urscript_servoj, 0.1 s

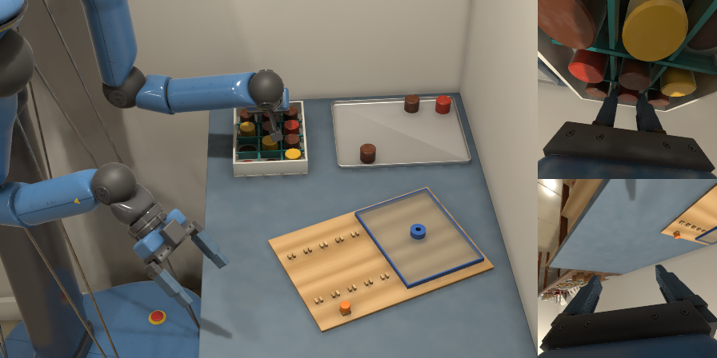R joints 5 -27 145 -12 -70 14, 405 -289 187, 72 -26 -64, 35 94 0, 94. L joints 3 -6 107 -41 -106 91, 362 369 45, -16 62 -77, -97 -24 0, 34. Torso joints 690. Base. Camera 798 -1248 1358, -20 71 -68, 97 23 -4
servoj([0.0895, -0.4732, 2.5345, -0.2145, -1.2144, 0.2483]) # right
rq_move(0) # right
servoj([0.0446, -0.1054, 1.8745, -0.7150, -1.8520, 1.5953]) # left
rq_move(163) # left
set_torso([0.690])
set_base([0.000, 0.000, 0.0000])

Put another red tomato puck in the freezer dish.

servoj([0.0885, -0.4726, 2.5340, -0.2154, -1.2149, 0.2491]) # right
servoj([0.0454, -0.1040, 1.8722, -0.7143, -1.8523, 1.5970]) # left
rq_move(147) # left
set_base([0.000, 0.000, -0.0002])
